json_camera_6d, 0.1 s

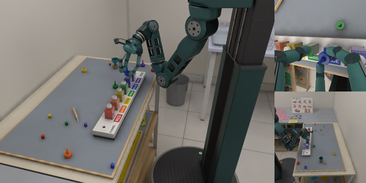R -54 -103 1226, -31 92 25, 67 2 74, 35, tips 0 -31 152, 20 11 156, -21 12 157. Base. Camera 706, -1 -84 -54
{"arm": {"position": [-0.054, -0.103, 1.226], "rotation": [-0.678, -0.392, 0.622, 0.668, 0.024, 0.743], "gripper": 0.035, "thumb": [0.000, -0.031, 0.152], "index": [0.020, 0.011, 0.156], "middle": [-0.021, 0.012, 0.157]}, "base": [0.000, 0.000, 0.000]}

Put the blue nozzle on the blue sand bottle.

{"arm": {"position": [-0.052, -0.106, 1.228], "rotation": [-0.678, -0.352, 0.645, 0.665, 0.081, 0.743], "gripper": 0.021, "thumb": [0.000, -0.031, 0.153], "index": [0.015, 0.011, 0.155], "middle": [-0.017, 0.010, 0.156]}, "base": [0.000, 0.000, 0.000]}
